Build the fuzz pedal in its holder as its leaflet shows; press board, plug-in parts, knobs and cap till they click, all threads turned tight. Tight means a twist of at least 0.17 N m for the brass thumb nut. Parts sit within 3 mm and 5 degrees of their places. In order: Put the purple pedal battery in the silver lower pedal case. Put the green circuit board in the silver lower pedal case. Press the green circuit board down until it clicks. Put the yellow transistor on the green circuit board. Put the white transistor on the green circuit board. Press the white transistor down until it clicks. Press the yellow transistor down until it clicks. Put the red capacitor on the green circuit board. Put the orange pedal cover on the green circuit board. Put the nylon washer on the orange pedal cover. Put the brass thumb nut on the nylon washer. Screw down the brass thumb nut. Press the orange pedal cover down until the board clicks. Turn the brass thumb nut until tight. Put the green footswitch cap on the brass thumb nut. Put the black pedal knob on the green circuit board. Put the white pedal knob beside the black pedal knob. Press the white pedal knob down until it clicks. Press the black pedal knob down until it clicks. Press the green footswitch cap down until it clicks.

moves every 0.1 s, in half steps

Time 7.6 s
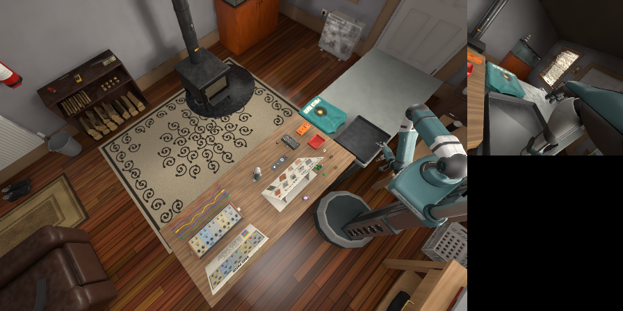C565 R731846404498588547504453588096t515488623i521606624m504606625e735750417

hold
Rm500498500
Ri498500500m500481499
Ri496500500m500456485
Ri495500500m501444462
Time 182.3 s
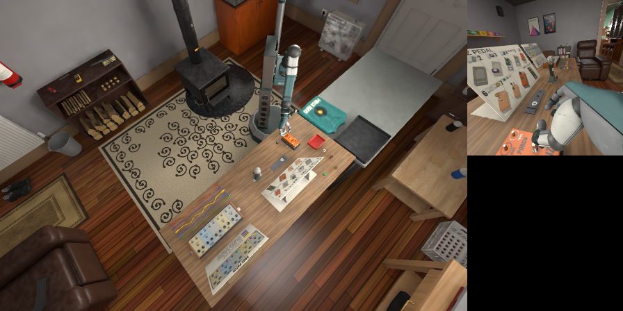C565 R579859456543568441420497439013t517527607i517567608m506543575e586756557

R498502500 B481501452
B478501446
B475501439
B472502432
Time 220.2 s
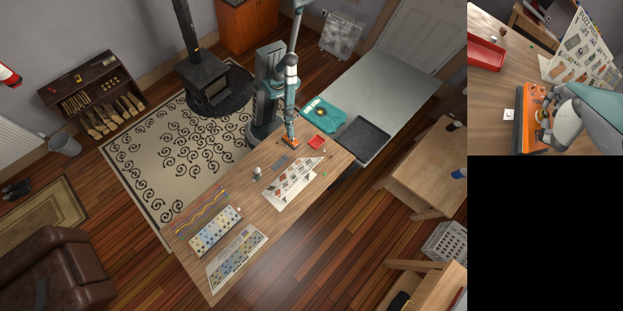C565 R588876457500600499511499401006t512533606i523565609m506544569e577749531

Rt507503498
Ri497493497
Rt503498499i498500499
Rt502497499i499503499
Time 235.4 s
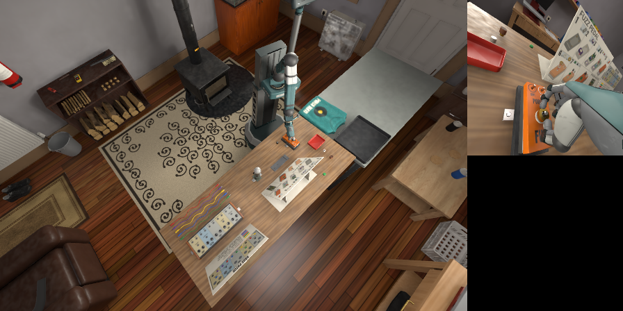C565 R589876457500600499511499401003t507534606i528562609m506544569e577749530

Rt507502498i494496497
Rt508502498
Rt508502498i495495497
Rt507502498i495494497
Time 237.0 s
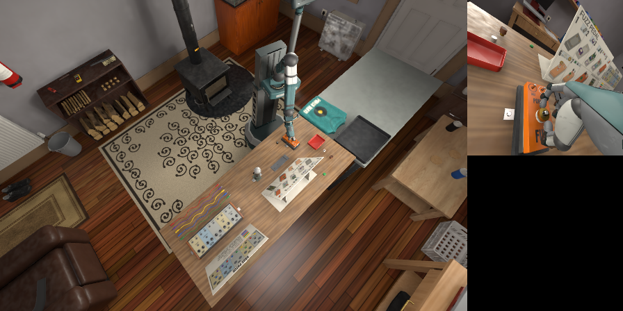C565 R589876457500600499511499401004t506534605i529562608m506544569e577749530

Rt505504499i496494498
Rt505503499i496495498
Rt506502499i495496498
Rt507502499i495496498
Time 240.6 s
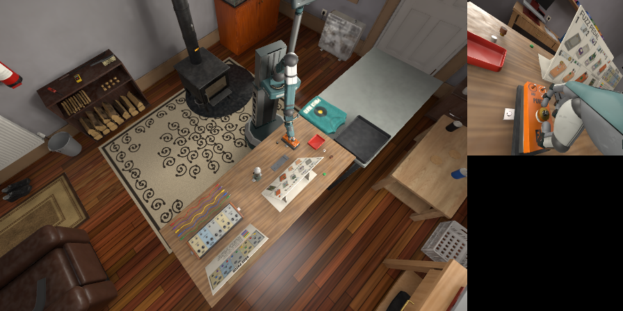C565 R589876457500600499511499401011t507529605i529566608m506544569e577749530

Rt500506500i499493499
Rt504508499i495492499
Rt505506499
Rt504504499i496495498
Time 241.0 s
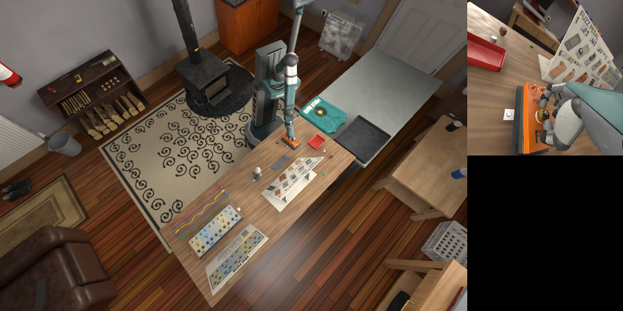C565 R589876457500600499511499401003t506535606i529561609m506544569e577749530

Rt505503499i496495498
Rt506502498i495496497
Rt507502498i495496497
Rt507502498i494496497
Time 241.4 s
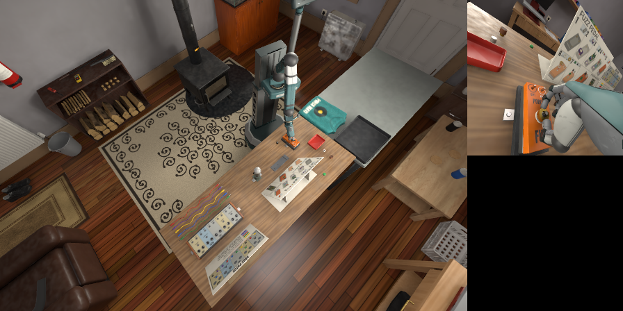C565 R589876457500600499511499401005t509534606i526564609m506544569e577749531

Rt508502498i495495497
Rt508502498i495494497
Rt507503498i496493497
Rt504498500i497498499
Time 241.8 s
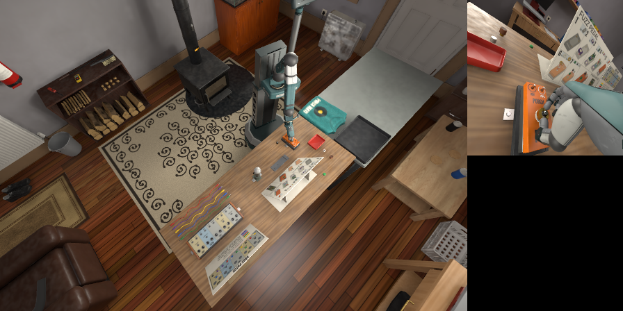C565 R588876457500600499510499401008t516532606i519566609m506544569e577749531

Rt502497499i499501499
Rt501496499i500503499
Rt499497500i502503500
Rt494499500i506501500
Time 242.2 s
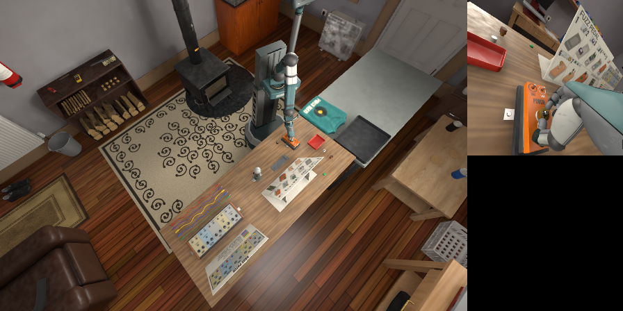C565 R589876457500600499510499401013t517528605i518568608m506544569e577749530

Rt489501500i511498500
Rt488503500i512495500
Rt492504500i508495500
Rt498505500i501494499
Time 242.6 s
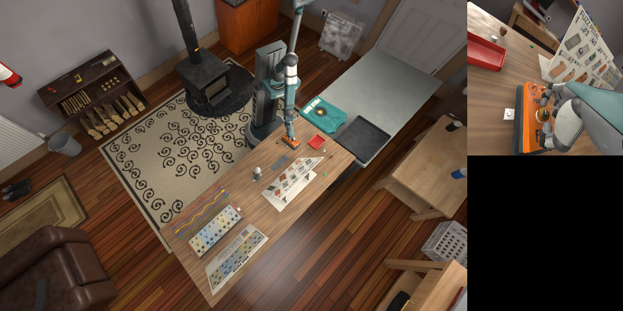C565 R589876457500600499511499401009t505530605i531565608m506544569e577749530

Rt503507499i496493498
Rt505508499i495492498
Rt505505499i496494498
Rt505503499i496495498
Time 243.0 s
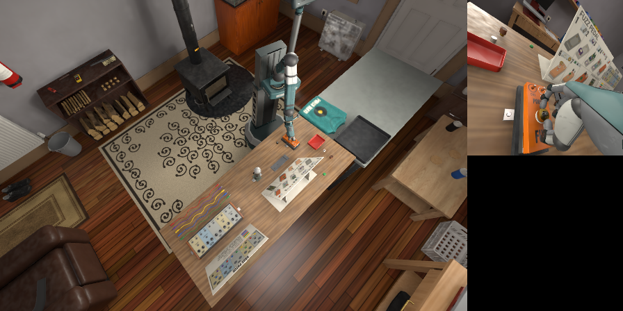C565 R589876457500600499511499401003t507535606i529562609m506544569e577749531

Rt505502499
Rt507502498i495496497
Rt507502498i494496497
Rt508502498i494495497
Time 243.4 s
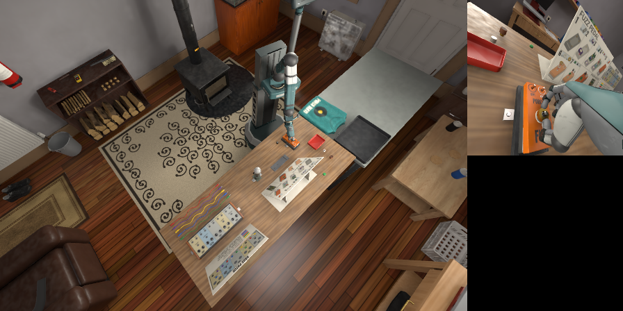C565 R588876457500600499511499401005t510534606i525564609m506544569e577749531

Rt508502498i495494497
Rt507503498i496493497
Rt506503498
Rt503498499i498500499
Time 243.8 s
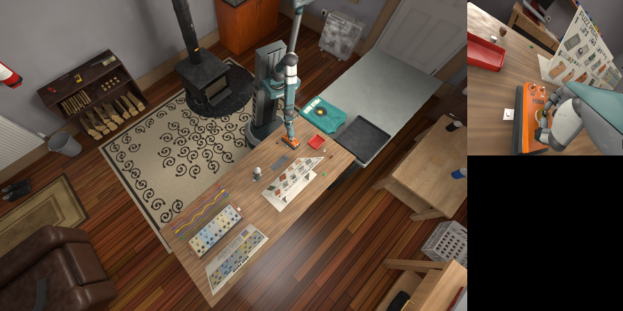C565 R588876457500600499510499401008t516531606i518566609m506544569e577749531

Rt502496499i499503499
Rt501496500i501503500
Rt496498500i504502500
Rt491500500i509499500
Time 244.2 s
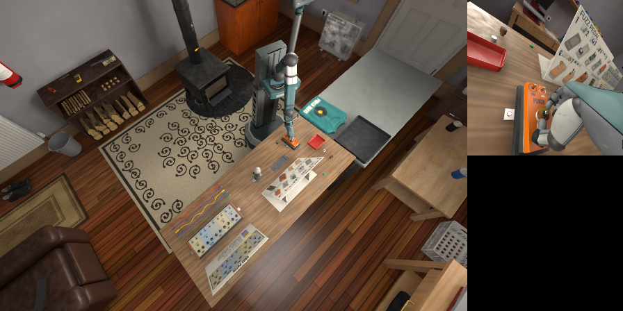C565 R589876457500600499510499401014t517528606i519568608m506544569e577749530

Rt487502500i511496500
Rt489504501i509495500
Rt495505500i504494499
Rt502507499i499493498
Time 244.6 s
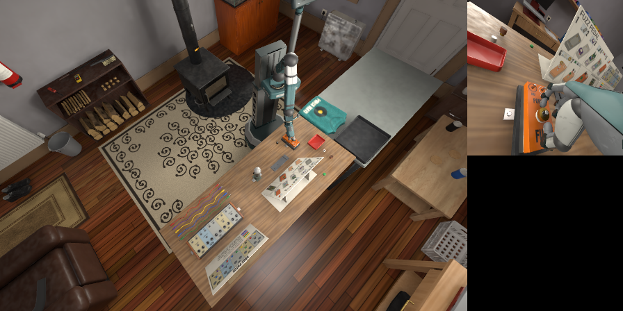C565 R589876457500600499511499401008t504531606i530564608m506544569e577749530

Rt505508498i496492498
Rt506505499
Ri496495498
Rt505503499i495495498
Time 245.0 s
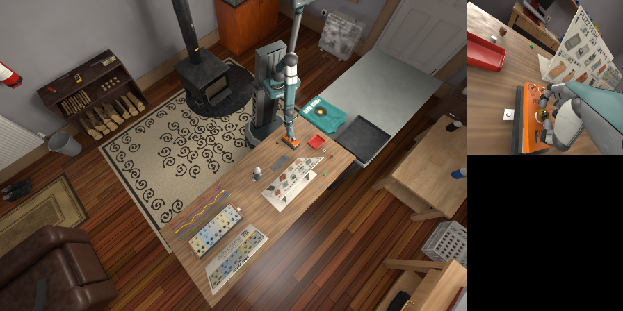C565 R589876457500600499510499401003t507535606i529561608m506544569e577749530

Rt506502499i495496498
Rt507502498i494496497
Rt508502498i494496497
R500506500t508502498i494495497
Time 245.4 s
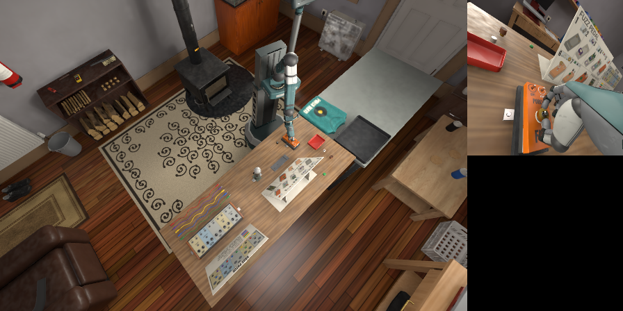C565 R589876457500600499511499401006t511534606i524565609m506544569e577749531

Rt507503498i495494497
Rt507503498
Rt504498499i498499499
Rt502497499i499502499
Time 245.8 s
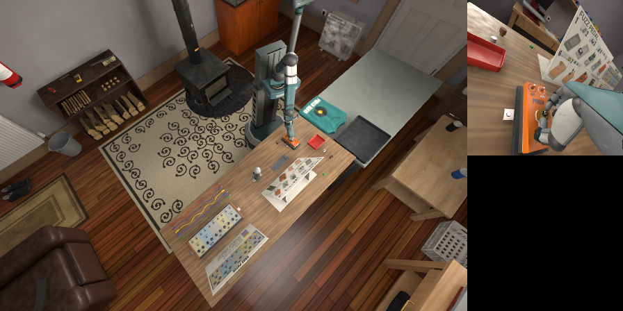C565 R588876457500600499510499401009t517531606i518566609m506544569e577749531

Rt501496500i500503500
Rt498497500i503503500
Rt493499500i508500500
Rt488502500i511497500
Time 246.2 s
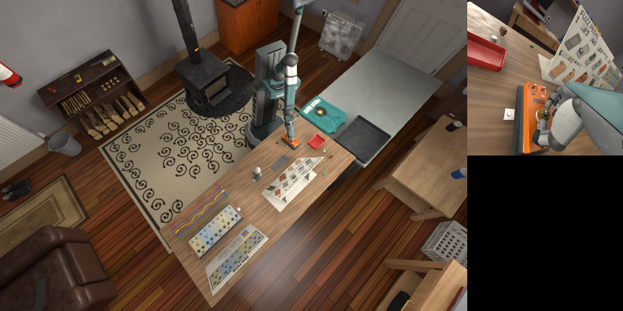C565 R589876457500600499511499401014t515527606i521569608m506544569e577749530

Rt488503500i511495500
Rt493504500i506495500
Rt499506500i500494499
Rt504508499i496492498
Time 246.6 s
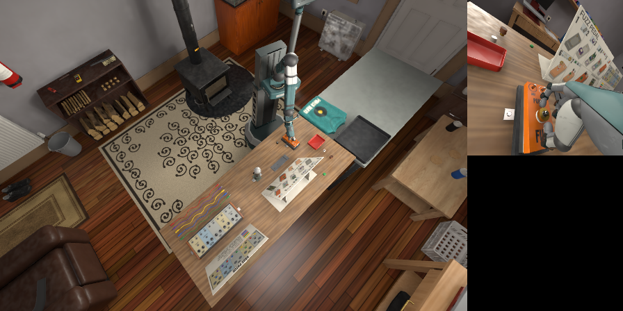C565 R589876457500600499511499401007t504532606i530563608m506544569e577749530

Rt505508499i495492498
Rt505504499i496495498
Rt505503499
Rt506502498i495496497
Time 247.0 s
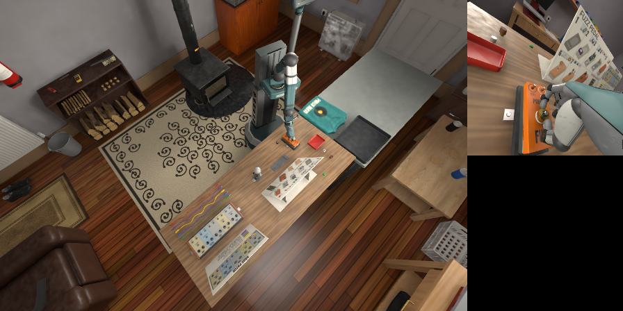C565 R589876457500600499511499401003t507535606i528561609m506544569e577749530

Rt507502498i495496497
Rt508502498i494496497
Rt508502498i494495497
Rt508502498i495494497
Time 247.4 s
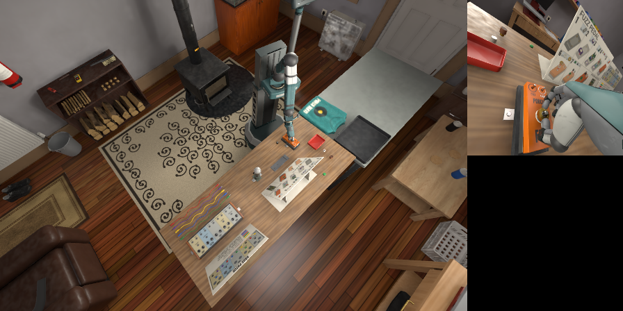C565 R588876457500600499511499401006t512533606i522565609m506544569e577749530

Ri496493497
Rt506504497
Rt503498499i499501499
Rt502496499i500503499
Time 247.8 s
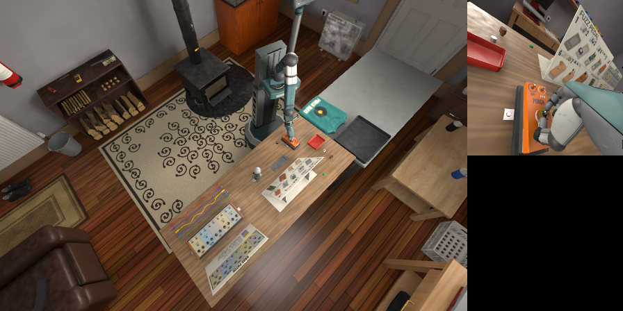C565 R588876457500600499510499401009t517531606i517565609m506544569e577749530

Rt499497500i501503500
Rt495498500i505501500
Rt490501500i510499500
Rt488502500i512496500
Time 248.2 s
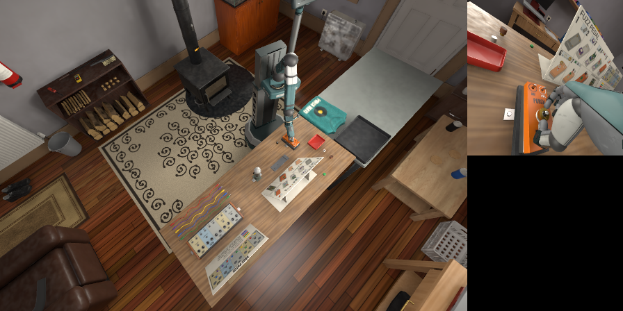C565 R589876457500600499511499401013t513528606i523568608m506544569e577749530

Rt490504500i508495500
Rt496505500i502494499
Rt502507499i497493498
Rt505508499i495492498
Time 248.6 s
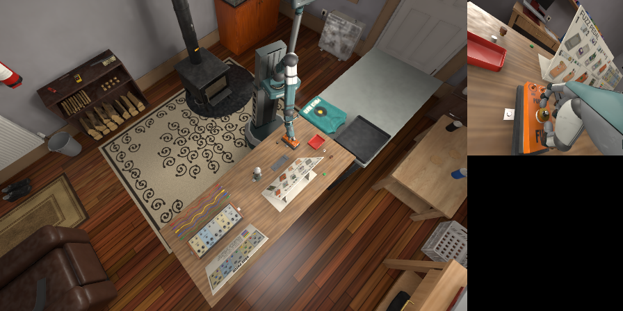C565 R589876457500600499511499401005t505533605i529562608m506544569e577749530

Rt505505499
Rt505503499i496495498
Rt506503499
Rt507502498i496496497
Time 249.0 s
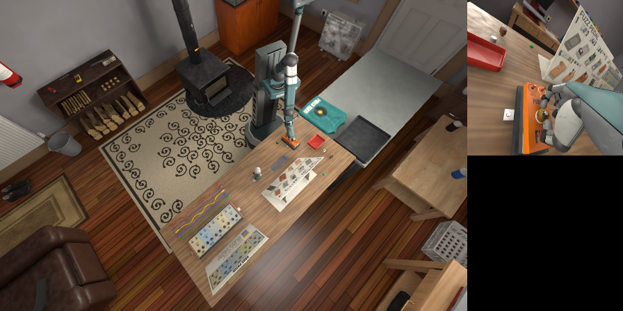C565 R589876457500600499511499401004t507534606i527562609m506544569e577749530

Rt508503498i495496497
Rt508502498i494496497
Rt508502498i494495497
Rt508503497i495494497
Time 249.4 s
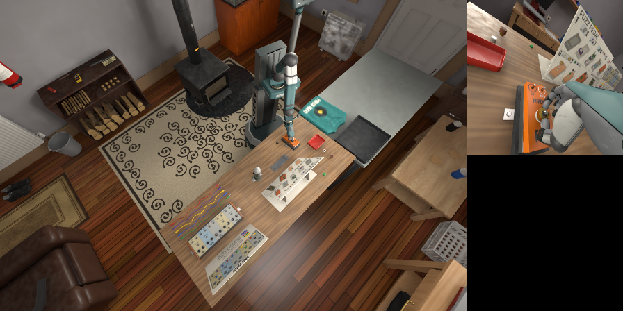C565 R588876457500600499510499401007t512533606i521566609m506544569e577749530

hold
Rt503498499i498499499
Rt502497499i500502499
Rt501496500i500503500
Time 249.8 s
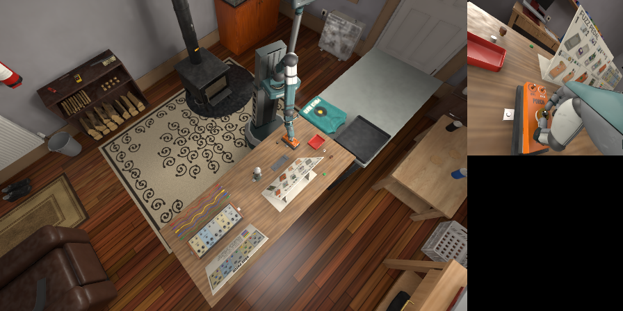C565 R589876457500600499510499401010t517530605i517566608m506544569e577749530

Rt497497500i503502500
Rt491500500i508500500
Rt488502500i512497500
Rt489503500i511496500
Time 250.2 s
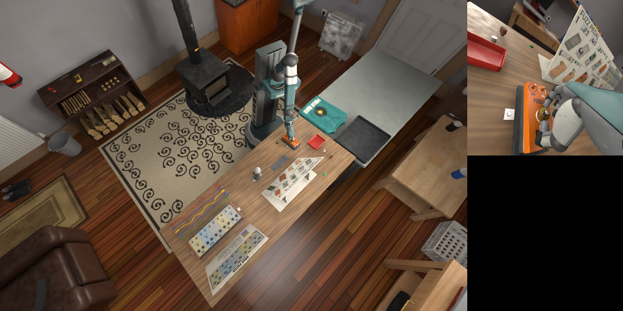C565 R589876457500600499511499401012t510528606i525568608m506544569e577749530

Rt494504500i505495500
Rt500506500i499493499
Rt504508499i495492498
Rt506506499
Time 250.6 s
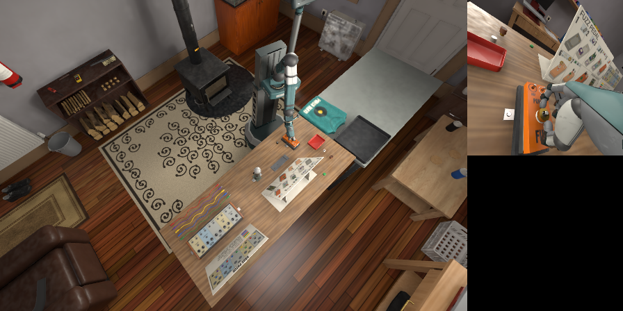C565 R589876457500600499511499401003t506534606i529561608m506544569e577749530

hold
Rt505503499i496495498
Rt506503498i495495497
Rt507503498i495496497
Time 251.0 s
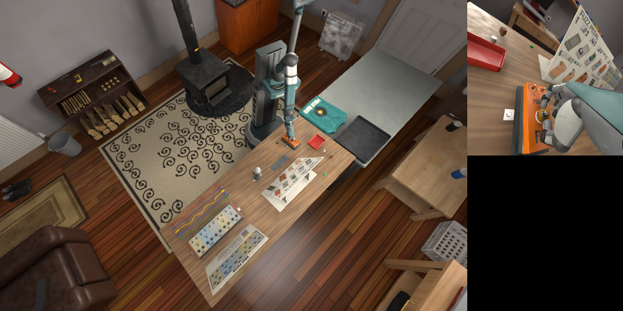C565 R589876457500600499511499401005t508534606i527563609m506544569e577749530

Rt508503498i495495497
Rt508503497i495494497
Rt508503497i495494497
Ri496493497
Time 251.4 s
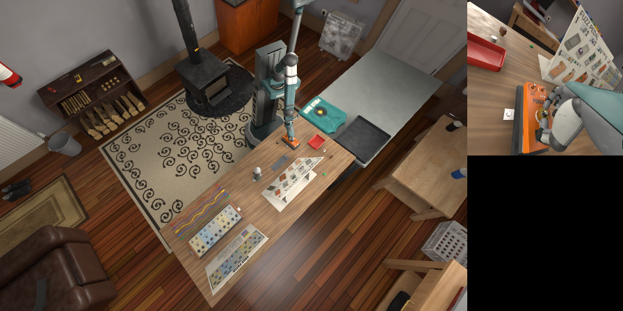C565 R588876457500600499510499401008t515532607i521566609m506544569e577749530

Rt503498499i497499499
Rt501498499i498501499
Rt501496500i500504500
Rt499497500i502503499
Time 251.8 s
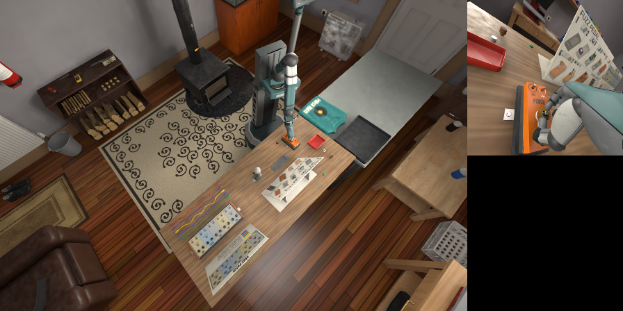C565 R589876457500600499510499401011t517529605i517567608m506544569e577749530

Rt494499500i507501500
Rt489501500i510498500
Rt487503500i511495500
Rt491504500i507495500
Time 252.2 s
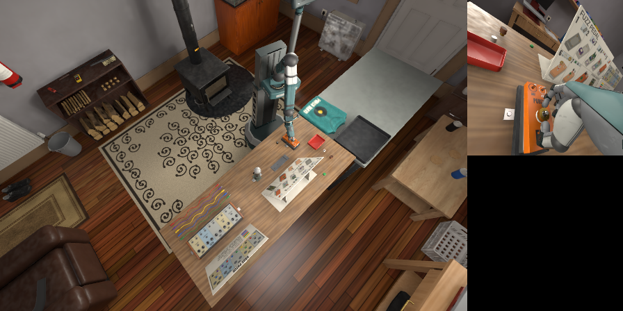C565 R589876457500600499511499401012t510528606i526567608m506544569e577749530

Rt498505500i502494499
Rt503507499i497493498
Rt505508499i495492498
Rt505505499i496494498
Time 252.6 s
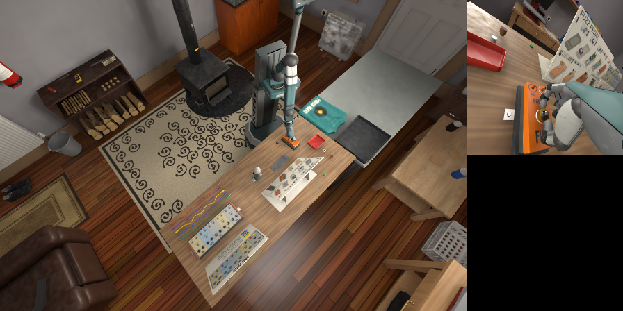C565 R589876457500600499511499401003t506534606i529561608m506544569e577749530

Rt506503499i496495498
Ri495495497
Rt507503498i494496497
Rt507503498i494495497
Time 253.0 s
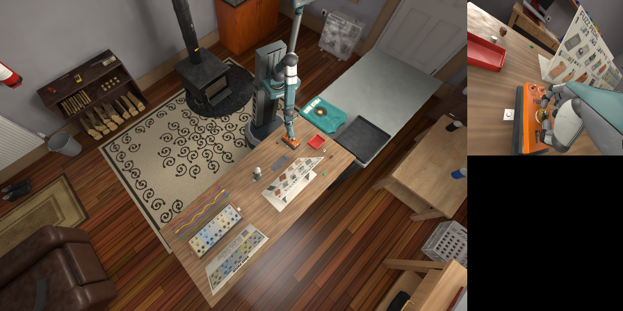C565 R589876457500600499511499401005t509533607i526564609m506544569e577749530

Rt507503498i494495497
Rt507503497i495494496
Rt506504497i496493497
hold
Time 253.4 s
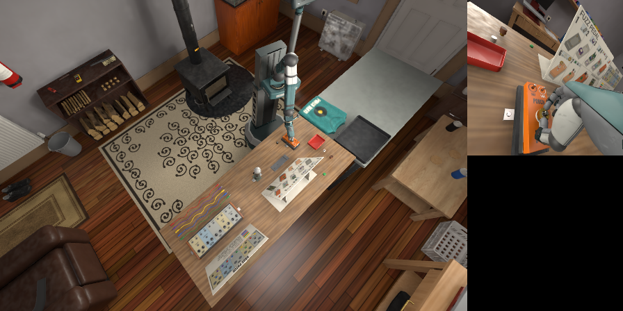C565 R589876457500600499511499401008t516532606i519565609m506544569e577749530

Rt502498500i499500500
Rt501496499i499504499
Rt500496500i500504499
Rt496498500i504503499
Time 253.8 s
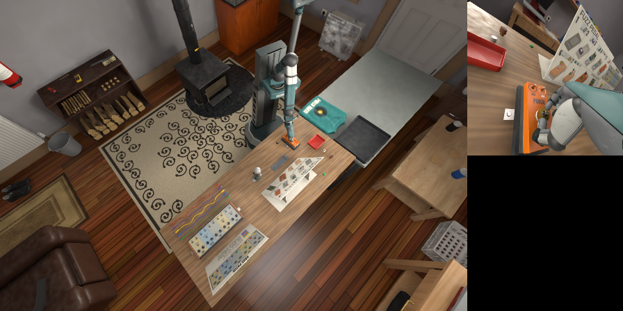C565 R589876457500600499510499401012t518528605i518568608m506544569e577749530

Rt491500500i509499500
Rt488502500i512496500
Rt490503500i510495500
Rt495505500i504494500
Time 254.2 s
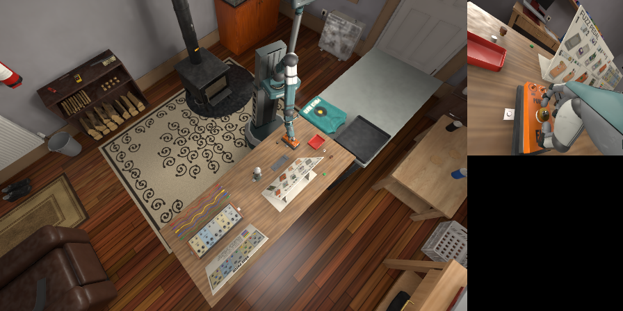C565 R589876457500600499511499401010t506529606i529565608m506544569e577749530

Rt501507500i498493499
Rt504508499i495492498
Rt505506499
Rt505503499i496495498
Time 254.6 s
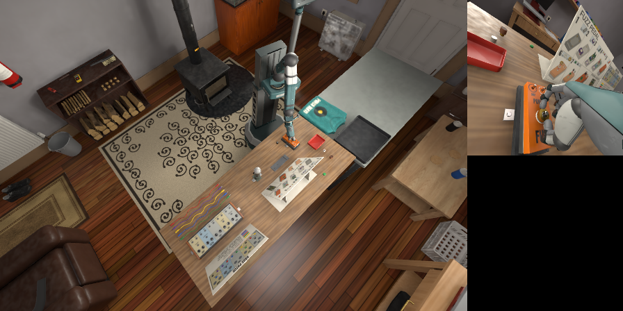C565 R589876457500600499511499401003t506535606i529561609m506544569e577749530

Ri496496498
Rt506502498i495496497
Rt507503498i495496497
Rt507502498i494496497
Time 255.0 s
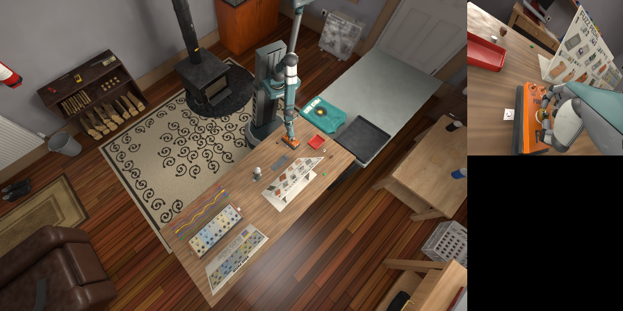C565 R589876457500600499511499401005t510534606i525564609m506544569e577749530

Rt507503498i494495497
R500504500t507503498i495494497
hold
Rt503498499i498499499
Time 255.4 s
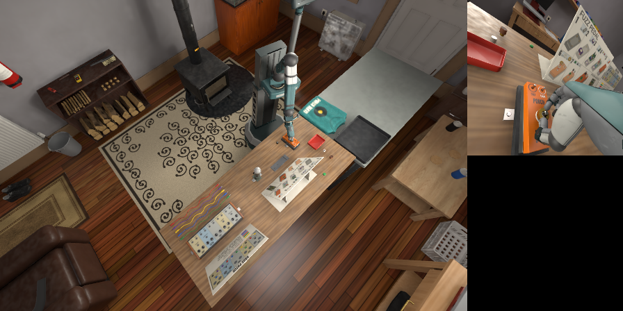C565 R588876457500600499510499401008t516532606i518565609m506544569e577749530

Rt502497499i499503499
Rt501496499i499504499
Rt498497500i503503500
Rt493499500i508500500
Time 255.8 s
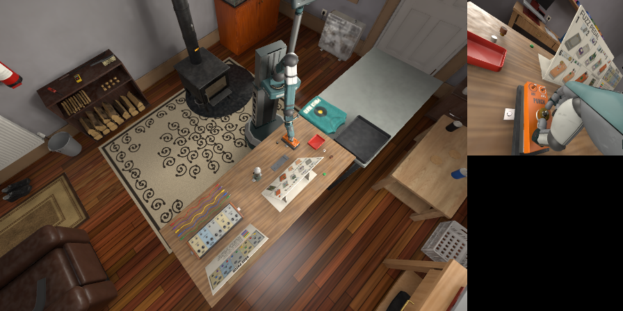C565 R589876457500600499511499401013t517528605i518568608m506544569e577749530

Rt488501500i511497500
Rt488503500i511495500
Rt493504501i506495500
Rt499506500i500494499
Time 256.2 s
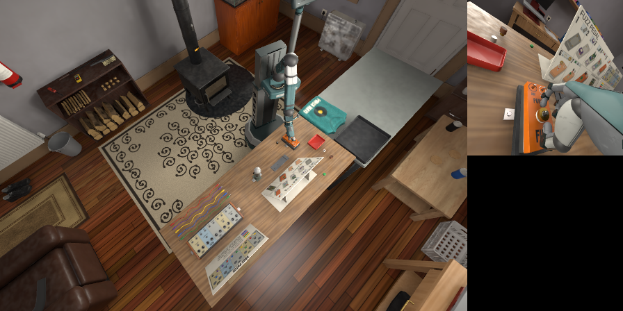C565 R589876457500600499511499401010t505529605i530565608m506544569e577749530

Rt504508499i496493498
Rt505508498i495493498
Rt504504499
Rt505503499i496495498
